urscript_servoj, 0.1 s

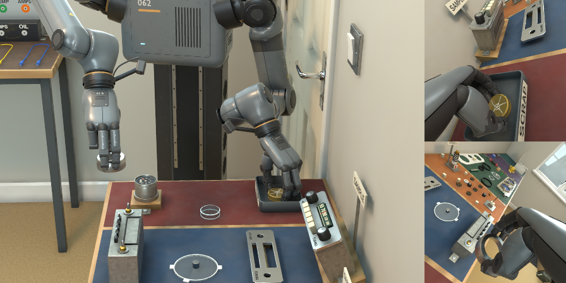R joints 115 41 -119 77 -74 34 -141, 655 4 997, 1 0 -100, 95 31 1, 50, tips 18 13 124, 27 80 125, 6 80 125, -14 43 56. L joints -15 13 -12 127 -23 -92 58, 421 329 820, 0 0 -100, -64 -77 0, 38, tips 17 -18 123, 26 -74 124, 6 -72 125, -14 -43 57. Torso joints 631. Camera 1887 454 1631, -89 -17 -42, -19 98 0
servoj([2.0094, 0.7123, -2.0798, 1.3395, -1.2976, 0.5985, -2.4668]) # right
rq_move(122) # right
set_thumb([0.018, 0.013, 0.124]) # right
set_index([0.027, 0.080, 0.125]) # right
set_middle([0.006, 0.080, 0.125]) # right
set_ring([-0.014, 0.043, 0.056]) # right
servoj([-0.2618, 0.2215, -0.2063, 2.2200, -0.3984, -1.6004, 1.0072]) # left
rq_move(154) # left
set_thumb([0.017, -0.018, 0.123]) # left
set_index([0.026, -0.074, 0.124]) # left
set_middle([0.006, -0.072, 0.125]) # left
set_ring([-0.014, -0.043, 0.057]) # left
set_torso([0.631])

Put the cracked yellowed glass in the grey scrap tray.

rq_move(161) # right
set_thumb([0.021, 0.051, 0.113]) # right
set_index([0.026, 0.061, 0.122]) # right
set_middle([0.006, 0.061, 0.120]) # right
set_ring([-0.013, 0.043, 0.056]) # right
servoj([-0.2612, 0.2198, -0.2067, 2.2174, -0.4010, -1.6009, 1.0106]) # left
rq_move(192) # left
set_thumb([0.017, -0.022, 0.123]) # left
set_index([0.026, -0.071, 0.124]) # left
set_middle([0.006, -0.070, 0.124]) # left
set_ring([-0.013, -0.043, 0.057]) # left
